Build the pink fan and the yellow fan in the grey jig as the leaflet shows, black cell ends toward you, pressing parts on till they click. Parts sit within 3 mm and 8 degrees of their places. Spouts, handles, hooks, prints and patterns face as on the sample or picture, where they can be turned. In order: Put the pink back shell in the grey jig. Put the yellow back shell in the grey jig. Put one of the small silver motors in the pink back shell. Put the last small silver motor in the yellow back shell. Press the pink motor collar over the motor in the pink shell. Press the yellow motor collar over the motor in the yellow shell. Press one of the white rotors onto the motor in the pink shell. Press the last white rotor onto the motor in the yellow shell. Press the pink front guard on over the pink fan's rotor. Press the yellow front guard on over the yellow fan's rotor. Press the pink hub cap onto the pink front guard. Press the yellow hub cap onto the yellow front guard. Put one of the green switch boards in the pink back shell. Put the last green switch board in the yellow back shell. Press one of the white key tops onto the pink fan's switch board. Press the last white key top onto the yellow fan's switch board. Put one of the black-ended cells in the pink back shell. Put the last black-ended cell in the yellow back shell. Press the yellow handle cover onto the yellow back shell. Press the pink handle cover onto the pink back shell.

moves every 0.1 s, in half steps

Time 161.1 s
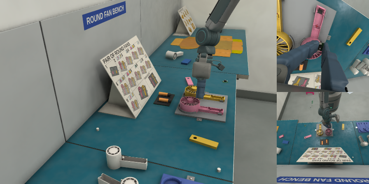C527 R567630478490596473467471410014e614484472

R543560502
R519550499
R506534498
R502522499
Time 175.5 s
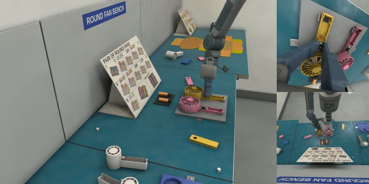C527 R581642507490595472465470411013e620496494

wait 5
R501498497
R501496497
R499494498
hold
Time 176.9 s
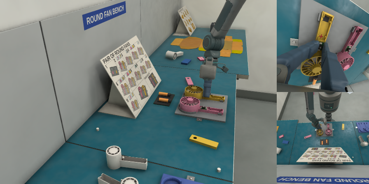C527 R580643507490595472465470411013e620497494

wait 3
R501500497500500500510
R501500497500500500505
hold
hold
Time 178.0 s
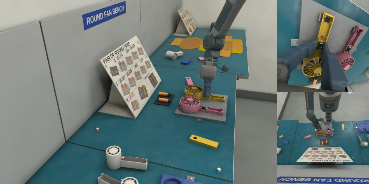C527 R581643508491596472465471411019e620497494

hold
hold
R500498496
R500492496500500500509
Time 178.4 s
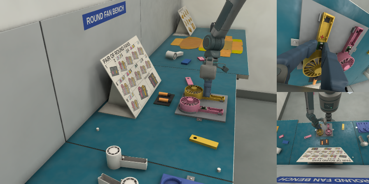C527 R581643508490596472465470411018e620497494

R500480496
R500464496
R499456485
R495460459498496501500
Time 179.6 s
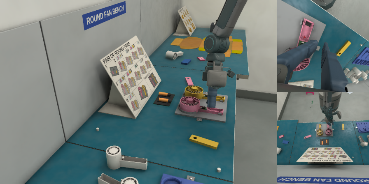C527 R574632462495595469481468407017e613483468

R485498389496488503500
R485500389496490501500
R484502389496490501500
R485502387496488503500
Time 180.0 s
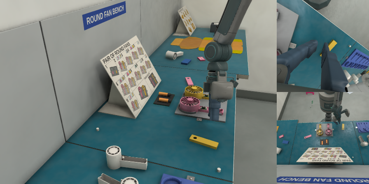C527 R571633439497594467488467406017e607482454

R486502389496488502500
R484504389496488500500
R483508391496490500500
R485510391496490502500
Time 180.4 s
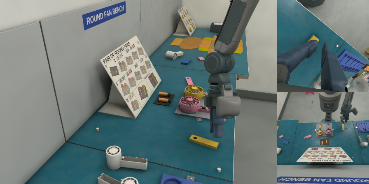C527 R567634416499594465496465406017e603484438

R486514393496490502500
R486518398496490502500
R488520414498492500500
R491518444
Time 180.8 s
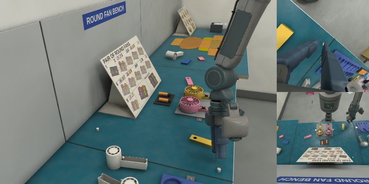C527 R565638397501594465502465406017e600489424

R497512472
R500504492498500502500
hold
hold
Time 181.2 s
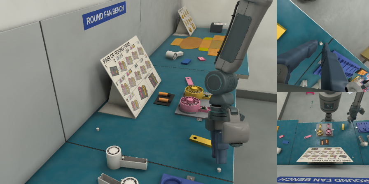C527 R564640393501593464503464407017e599491422

R502498500
hold
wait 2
R502502498
R504510490
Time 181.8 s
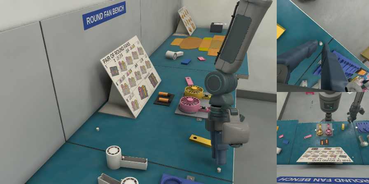C527 R564640393501593464503464407017e598491421

R505518484
R504520486
R502518492
R502518496
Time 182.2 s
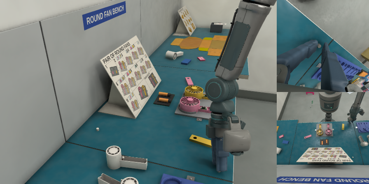C527 R564645390501593464503464407017e596495419

R502518500
R502514500
R504510502
hold
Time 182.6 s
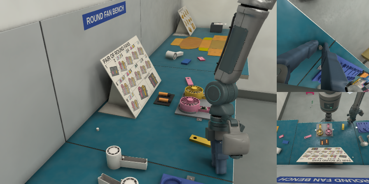C527 R564648391501594465503465407016e595497419

R504506498
R504506498498500500500
hold
hold
R504506498498500500493
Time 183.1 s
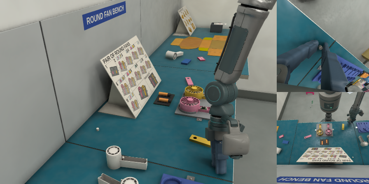C527 R564648391501594465503465406015e595497419

hold
hold
hold
hold
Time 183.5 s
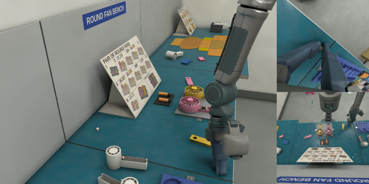C527 R564648391502593464503464407009e595497419

hold
R502500498
R502494498
R504482504
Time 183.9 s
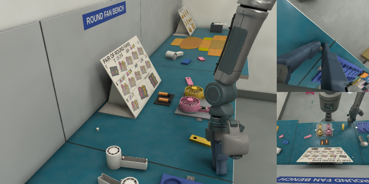C527 R564648390502593464503464407009e595497419

R509460520500502502500
R516446545498506502500
R526446573498510500500
R532458595498512498500
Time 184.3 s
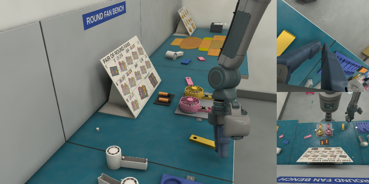C527 R568638401499593463498463407009e600489426

R537468604498514500500
R537476605498514500500
R538480606500514500500
R537484607500514498500
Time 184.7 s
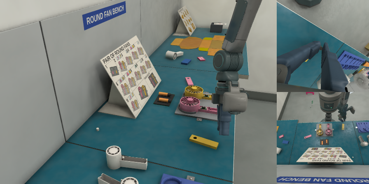C527 R575633424495592462489462408009e605482442

R538486609500514498500
R539488608500512498500
R538490609500512500500
R538492609500514500500
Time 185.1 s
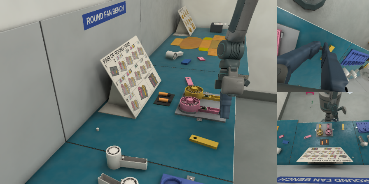C527 R582631446492592461480460410009e612480459

R537492609500514500500
R538494608500514498500
R537494608499514498500
R535496608500514500500
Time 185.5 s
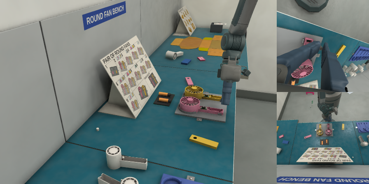C527 R590630469488591461471459414009e620480476

R535498611500512500500
R535498608500512500500
R536498608500514500500
R537500606499514498500
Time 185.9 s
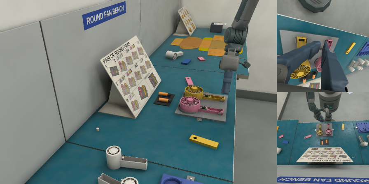C527 R597630492483591461463458417009e630481489

R537502606499512498500
R531504596500510500500
R525506575502508499500
R518504549502504499500
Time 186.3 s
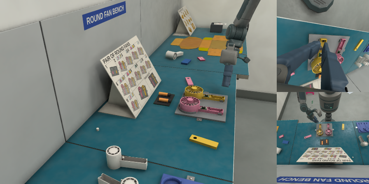C527 R603631511481590461457457421009e638486500

R508502523502502499500
R503500505
hold
R501496497
hold
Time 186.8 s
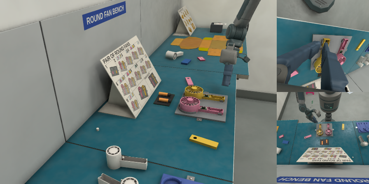C527 R603631513481590462457457421009e639487501

hold
B501502500
B504510500
B508524500
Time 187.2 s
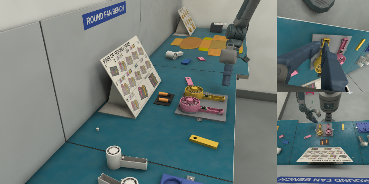C527 R603631512481590462457457421009e638487500

B513538500
B517548500
B519555500
B520558501
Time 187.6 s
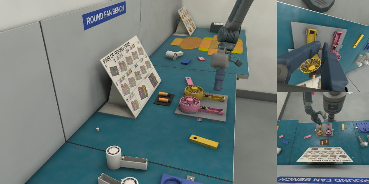C527 R587631498481591462457458421009e623487487

B520556501
B518550500
B515541500
B510529500
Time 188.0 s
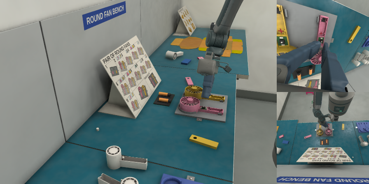C527 R572631484481591462457458420009e607487472

B505515500
hold
hold
hold
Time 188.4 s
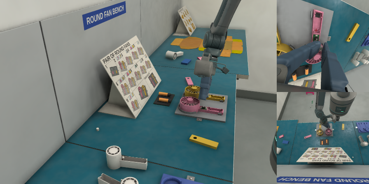C527 R568631480481591462457458420009e604487469

hold
hold
hold
hold
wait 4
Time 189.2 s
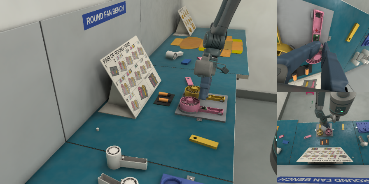C527 R568631480481591462457458421009e604487469

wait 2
R508506494499500498500
R515514490500500496500
R515518490
R510516493499500498500
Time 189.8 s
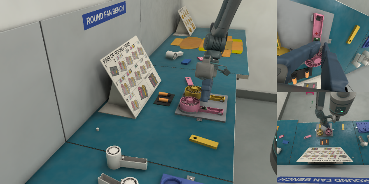C527 R570634479483591462456458421009e604488470

R504518495
R503518496
R501518497
R501516497
